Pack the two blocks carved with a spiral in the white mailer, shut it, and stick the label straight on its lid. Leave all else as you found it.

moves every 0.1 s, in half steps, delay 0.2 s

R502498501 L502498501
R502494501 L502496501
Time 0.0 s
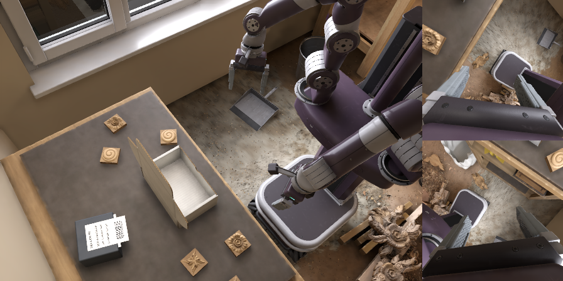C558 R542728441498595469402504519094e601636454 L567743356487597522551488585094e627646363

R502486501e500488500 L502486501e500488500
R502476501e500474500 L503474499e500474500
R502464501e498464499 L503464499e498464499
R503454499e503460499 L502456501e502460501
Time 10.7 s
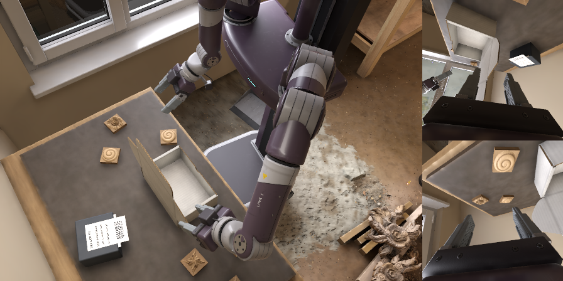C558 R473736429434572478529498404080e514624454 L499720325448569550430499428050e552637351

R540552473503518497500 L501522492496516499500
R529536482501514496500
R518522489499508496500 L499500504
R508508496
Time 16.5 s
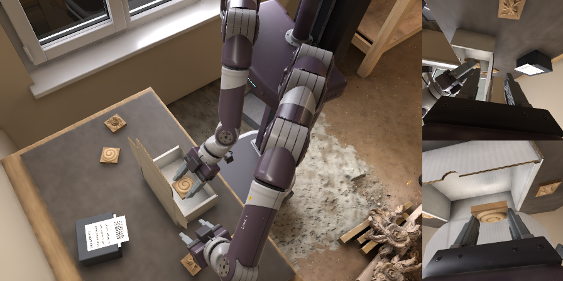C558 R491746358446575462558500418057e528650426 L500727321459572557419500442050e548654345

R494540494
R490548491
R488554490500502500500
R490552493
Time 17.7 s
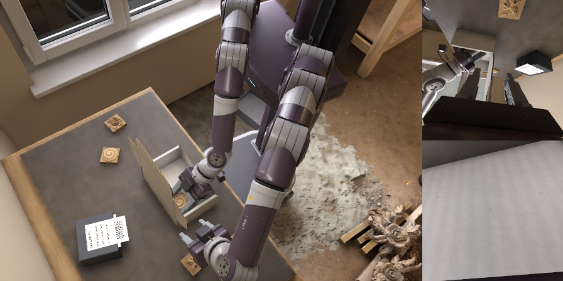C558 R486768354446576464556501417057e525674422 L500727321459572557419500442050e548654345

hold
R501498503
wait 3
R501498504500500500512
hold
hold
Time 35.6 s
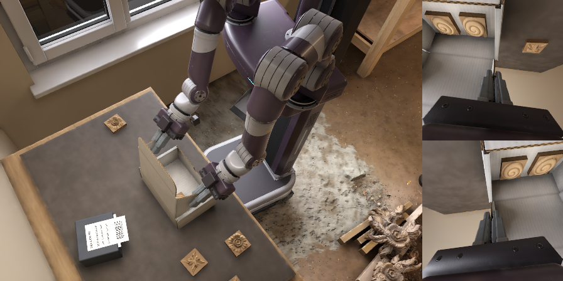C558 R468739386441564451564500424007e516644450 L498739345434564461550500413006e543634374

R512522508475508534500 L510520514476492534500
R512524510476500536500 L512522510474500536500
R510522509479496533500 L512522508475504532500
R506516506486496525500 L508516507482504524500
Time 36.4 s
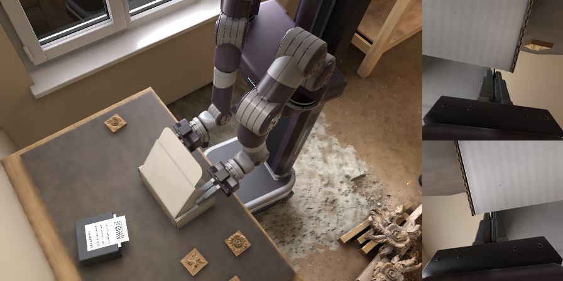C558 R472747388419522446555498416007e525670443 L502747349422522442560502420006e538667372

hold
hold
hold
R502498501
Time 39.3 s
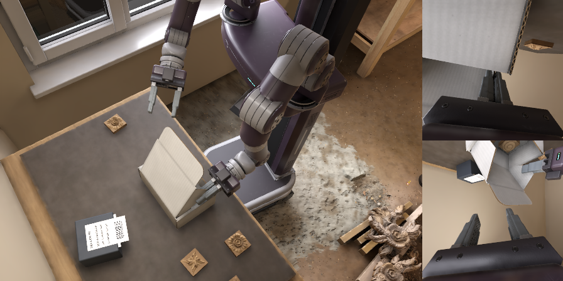C558 R475702395486541410599514491055e512623476 L502747349421521442560502420006e540667374

R498494441531468508500
R512508441530470503500
R525520443528468496500
R533530443526464491500
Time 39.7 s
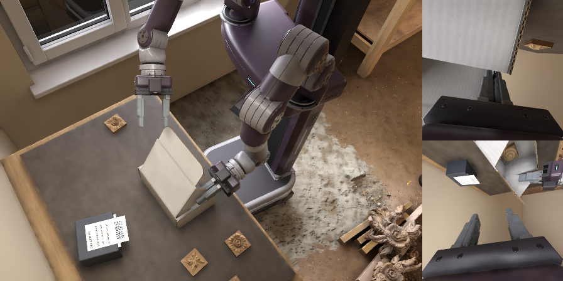C558 R472700381503560420596520519055e505619468 L502747349421521442560502420006e540667374

R533538450525464489500
R532538458523466488500
R525530468516474490500
R517522480509482492500
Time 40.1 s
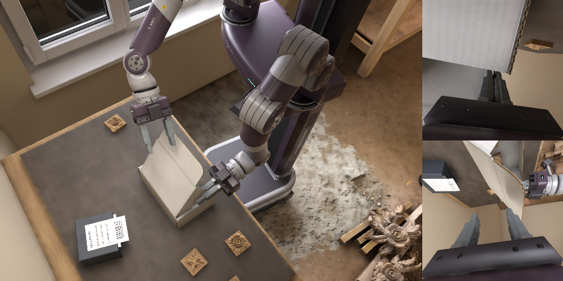C558 R478707369526574438588508547055e499626453 L502747349421521442560502420006e540667374

R509510490504490495500
R504502499
hold
hold
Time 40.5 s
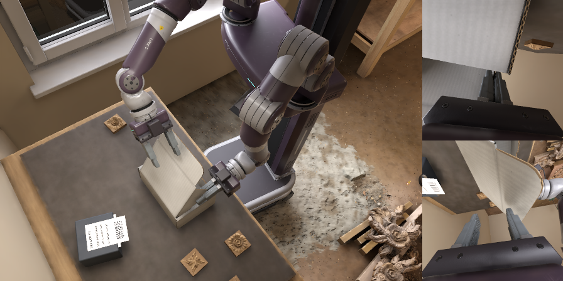C558 R481712364537577448582500557055e496636445 L502747349421521442560502420006e541667374

hold
hold
R506500506500498500500
R513504511
R519512514500498500500
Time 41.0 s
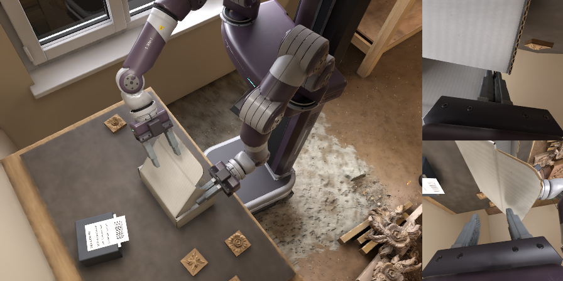C558 R482712365537576447582500557055e496636445 L502747349421521442560502420006e540667374

R523520520499498502500
R523530520499498504500
R518538516496498507500
R510544509491500514500
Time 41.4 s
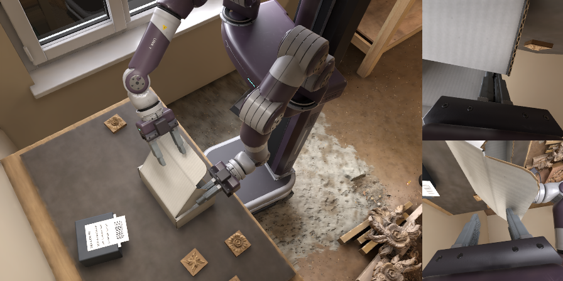C558 R486715367537577447581501559055e497635446 L502747349421521442560502420006e541667374

R501548504488500517500
R494546500489500515500
R490544497492500512500
R492536498
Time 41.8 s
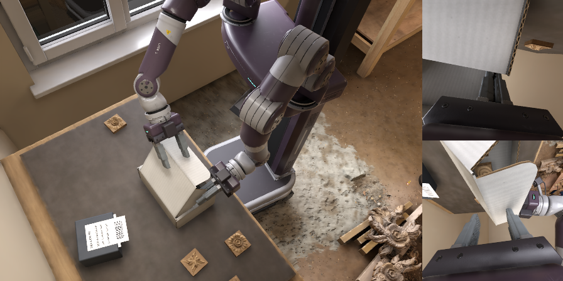C558 R487724368531576442580512559055e499635446 L502747349421521442559502420006e540667374

R494522498
R498512499499500504500
hold
R499500502
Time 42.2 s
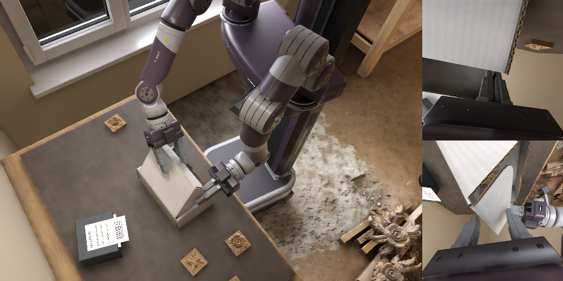C558 R486730367528575441579516559055e498640445 L502747349421521442560502420006e540667374

hold
hold
R499500502500502500475 L501498503500500500520
hold
hold
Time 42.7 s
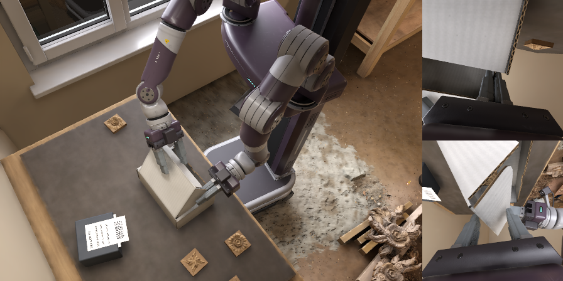C558 R486730367528576441579517559055e498640445 L502747349421521442560502420006e540667374

hold
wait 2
R501500503500500500503 L512496510500506500500
L524492518501514498500
L538488520502524494500
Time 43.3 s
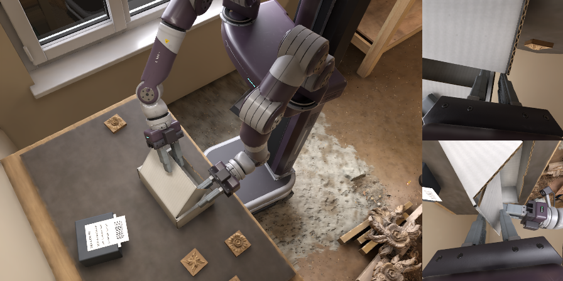C558 R486730367527576440580517558031e498640445 L502747349421521442560502420026e540667374

L548484522505536491500
R503500503499500502500 L551478510506542487500
R503502503497500503500 L553474492505544485500
R506506506494500506500 L550470476508540482500
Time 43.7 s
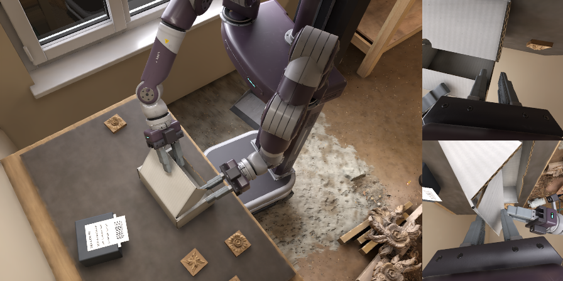C558 R486730367527576440580517558035e498640445 L509745353413526457545502411026e555662366

R510512509489500513500 L544464466512532483500
R515518513485500520500 L534454465523520488500
R518524516481500526500 L520446469534506492500
R518530516480500529500 L502444475545494498500
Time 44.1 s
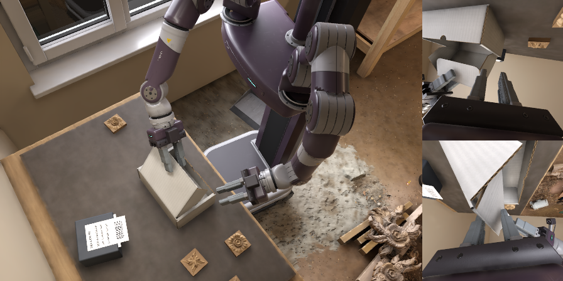C558 R487731368523574437578525557035e500640446 L520738348409538485518505402026e574647360

R518532516480500529500 L484444478552486500500
R516532516481500527500 L461452477556482501500
R514534515481500527500 L440462477556480503500
R511534512480500529500 L426474474554478502500
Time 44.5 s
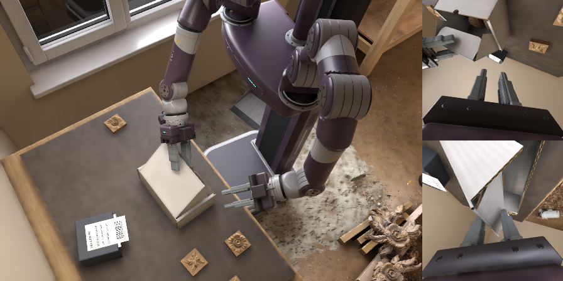C558 R491737371508566426571549551035e507644451 L521727342410543496521536409026e575634361

R509534511480500529500 L417484476552476502500
R507530511481500526500e515542500 L414500481552474502500
R506524508485500520500e504532487 L414520485552474502500
R503516505491502514500 L414540487547476503500
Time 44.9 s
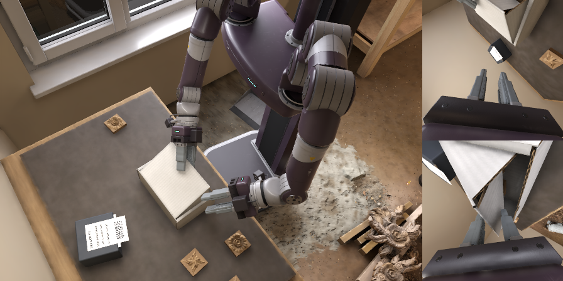C558 R493744373495555416557570542035e513656456 L505721336410543499534569436026e564631360

R501508504496502507500 L413554491545478504500
L413564495543480503500
L415568498539482502500
R501500503500500500500 L419568497535482501500
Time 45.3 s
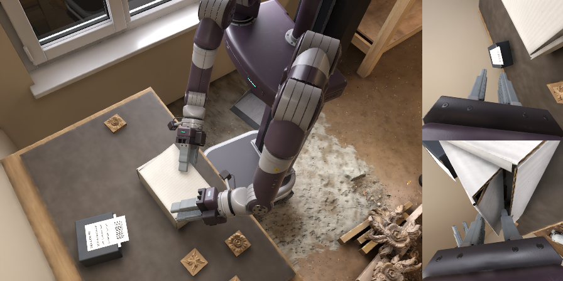C558 R494748373489547412549579536035e514660454 L485729333409542500541587473026e550641357

L427562500531484501500
L445548501523488501500
L466530502515492500500
L485514501
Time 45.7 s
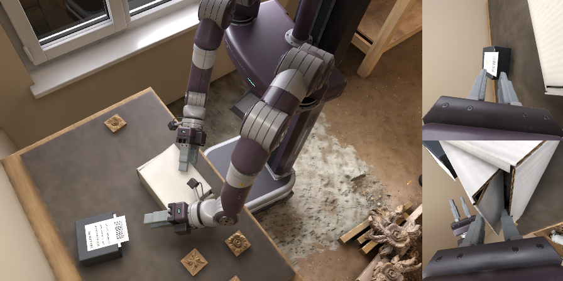C558 R494748374489547412549579536035e515660455 L467744332409541501541591504026e537657355

L497504501502498501500
hold
hold
hold
